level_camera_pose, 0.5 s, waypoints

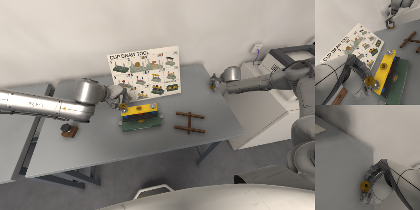R 390 690 674, 0 100 0, 6 0 100, 44, tips 14 21 134, 26 81 136, 7 81 135, -11 44 71. L -173 539 401, 0 100 1, -39 1 -92, 23, tips 15 -28 134, 26 -69 136, 7 -66 135, -11 -46 60. Base. Camera 1557, 0 80 60, 100 0 0
R597672418500600500506500600044t500500500i500500500m500500500r500500500 L457635350500600501461501408023t500500500i500500500m500500500r500500500 B500500500

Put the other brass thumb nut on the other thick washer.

Rt500501500i500500499r500499499 L457639350500600501461501408008t499480494i498511496m500508497r500501501
